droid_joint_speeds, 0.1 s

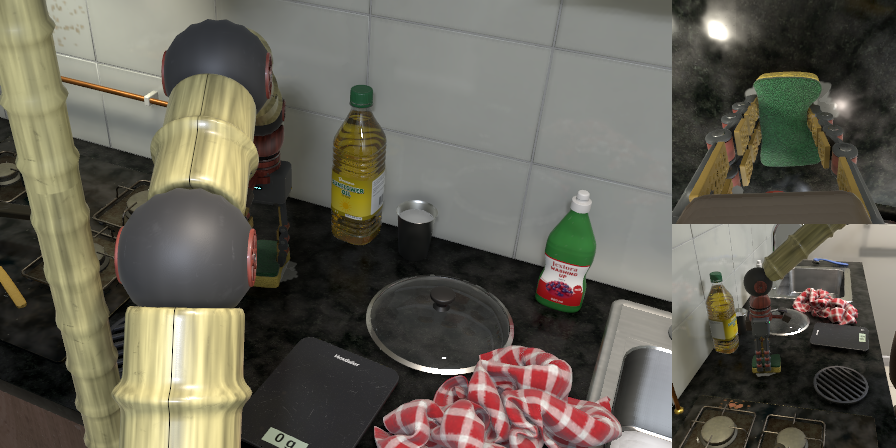R joints -74 40 22 64 0 53 12, 226 697 35, 0 0 -100, 88 -47 0, 47. Torso joints 262. Camera 52 -379 856, 22 79 -57, 97 -26 2

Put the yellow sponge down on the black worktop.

[-0.11, 0.04, -0.02, -0.06, 0.00, 0.03, 0.11, 0.66, 0.000]
